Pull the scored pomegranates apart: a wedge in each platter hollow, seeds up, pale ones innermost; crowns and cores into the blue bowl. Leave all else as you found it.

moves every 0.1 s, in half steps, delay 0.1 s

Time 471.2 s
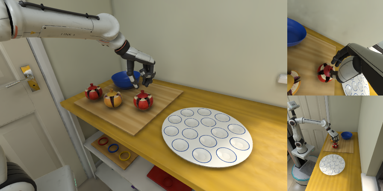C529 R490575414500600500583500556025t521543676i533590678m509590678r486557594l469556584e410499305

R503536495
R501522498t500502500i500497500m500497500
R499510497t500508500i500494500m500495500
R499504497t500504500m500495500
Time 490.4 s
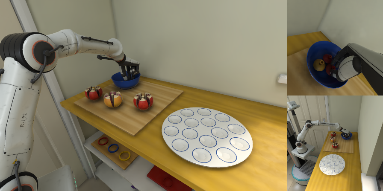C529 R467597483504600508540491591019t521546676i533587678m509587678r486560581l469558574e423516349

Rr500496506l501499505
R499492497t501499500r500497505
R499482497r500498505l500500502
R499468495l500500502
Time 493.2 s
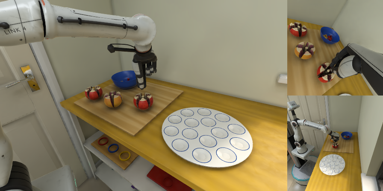C529 R491575414500600500499500600000t521559676i534574678m509573677r486557586l470557578e420501312

R499516497500502500500t500502500r499502499
R499534495r499501500
R499538495500502500500l500500501
R501534494
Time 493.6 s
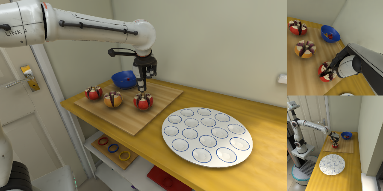C529 R491581414500600500500500600000t521559676i534574678m509573677r486558586l469557577e420501312

R500524496501502498500
R499516497
R498508499
R498508499
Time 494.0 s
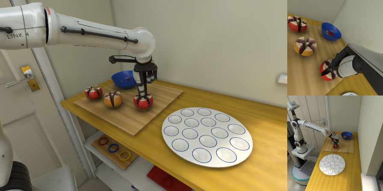C529 R491585413500600500501500600000t521559676i534574678m509573677r486559586l469557578e420501312

R499504497t500500499i500501500m500501500r500500502l501499501
Rt500494500i500507500m500507500r500500503l501500502
R499502497t500489500i501509500m500512501l500500502
Rt500490501i500510500m500511501r500500503l500500502
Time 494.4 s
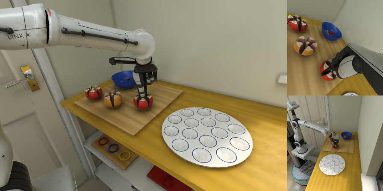C529 R491586413500600500501500600001t521556676i534578678m509578677r486558588l469557579e421501313

R499504497r500500503l500500502
R499504497r500500503l500500502
R499506497t500499500r500500503l501500502
R499504497r500499502
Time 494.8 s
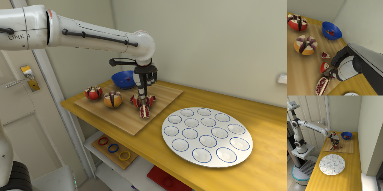C529 R491588413500600500501500600017t521548677i534586678m509586678r486558592l469557582e421501313

R499500497l501499501
R499492497t500503500i500498500m500497500r500499501l501499502
R498480499500502500500t500505500i500495500m500495500
R498470499500506500500i500495500m500495500
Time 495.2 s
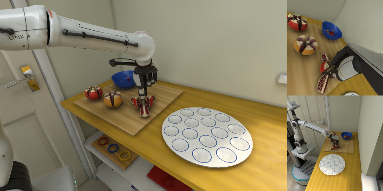C529 R491587413500600500501500600014t521549677i534585678m509584678r486557594l470556584e421501313

R500474500500518500500t500503499i500498499m500498499r500500499l500500499
R501484498500530500500t500501500i500499500m500499500r500501500l500499500
R499494497500536500500r500500501
R497498498501536498500r500500501
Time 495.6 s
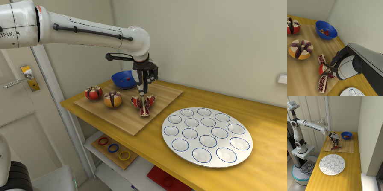C529 R491583413500600500518500598007t522553676i534581678m509581678r486557594l470555584e418500310

R498500499501538498500
R498498499500538500500
R498498499498538499500
R498498499499538497500
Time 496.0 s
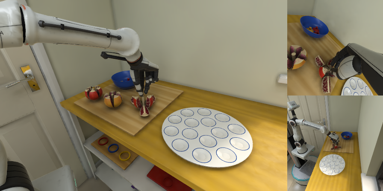C529 R491583413499600500548500588007t522553677i534581678m509581678r486557594l470555585e412499306

R498498499499538497500
R498498499499538497500t500502500i500498500m500497500
R500498500498538499500t500505500i500495500m500495500
R501498498500538500500i500495500m500494500
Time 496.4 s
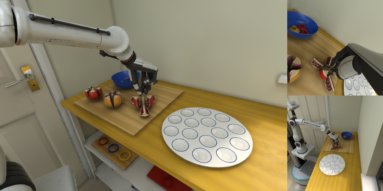C529 R491583414500600500571500570002t522555677i534579678m509578678r486557594l470555585e410499305

R499500497498538499500t500505500i500494500m500495500
R498498499498538499500t500503499i500498499m500498499r500500499l501501499
R500498500498538499500t500507498i499496499m500496498r500500496l501501497
R499498497498538499500t500508498i499496499m500496498r500500496l501501496
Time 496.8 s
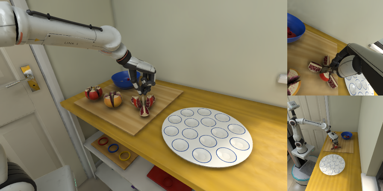C529 R491583414500600501587500550000t522559676i534574678m509574678r486557594l470556584e410499306

R499500497498532499500t500505499i499497499m500497499r500500496l501501496
R498500499498522499500t500503499i500498499m500498499r500500496l501501496
R498508499498512499500t500502499r500501496l500501497
R499516497t500503499l500500499
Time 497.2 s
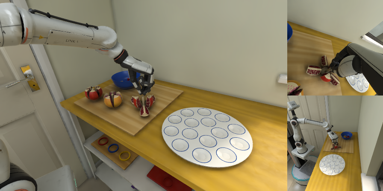C529 R491583414500600500595500530000t522559676i534574678m509573678r486557587l470557578e411499310

R499516497
R499508497
R499502497t500500499i499501500m500501500r500500501l500500501
R501502498t500494500i501507501m500507500r500500503l500499502
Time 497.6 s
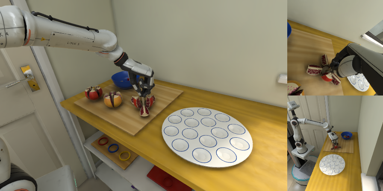C529 R490586414500600500595500530000t522559676i534574678m509574678r486558587l470557578e412499310

R501502498t500489500i501512501m500511500l500500504
R499502497t500489501i500510500m500510501r500500503
R499504497m500508501r500500503l500500502
R499504497m500503500r500500503l500500502
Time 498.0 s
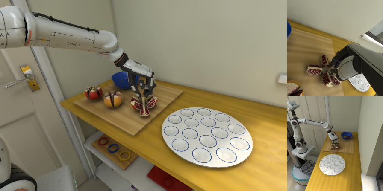C529 R491587414500600500595500530016t521548677i534585678m509585678r486558591l469557582e412500311

R499506497m500501500r500500503
R501506498l501499501
R501510498m500499500l501499501
R499512497t500504500i500498500m500497500
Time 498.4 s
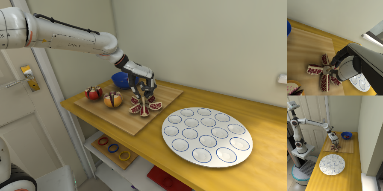C529 R491589414500600500595500530018t522547677i534586678m509586678r486558594l470556584e412500311

R499512497t500506500i500495500m500494500
R499508497t500506500i500495500
Rt500506500i500494500m500494500
Rt500506500i500494500m500494500
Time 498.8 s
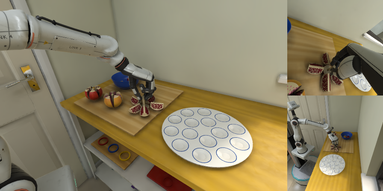C529 R491591414500600500595500530006t522553677i534581679m509580678r486558594l470556584e412500312

Rt500500499i500500499m500494500
Rt500504498i499497499m499499499
Rt500509497i499496498m499499498r499500497l500500498
Rt500509498m500500499r499500496l501500496
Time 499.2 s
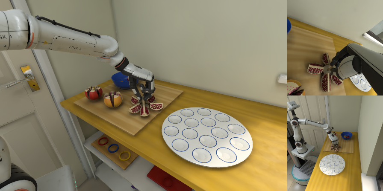C529 R491591414500600500595500530003t521554677i534580678m509577678r486558593l470556584e412500312

R501488498t501507498m500499499r500500496
R498476499i499495499m500498499r500500496l501501496
R498456499r500500496l501501496
R498440503
